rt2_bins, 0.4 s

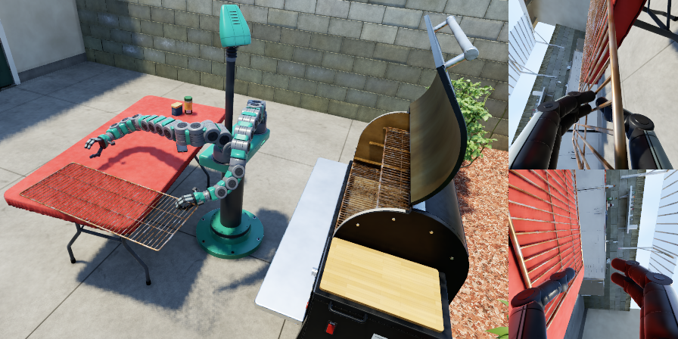R -664 -579 867, 1 -99 -12, 0 -12 99, 52, tips 0 -35 145, 12 34 146, -12 34 146. L -16 -639 757, -66 -73 -18, 0 24 -97, 2, tips 0 12 145, 12 -5 143, -12 -9 146. Camera 838 -1793 1974, -29 77 -56, 91 40 8

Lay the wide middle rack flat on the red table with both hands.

0 128 128 128 128 128 128 149 128 128 128 128 128 128 128 128 128 128 128 126 128 128 128 255 128 156 146 128 114 135 128 115 133
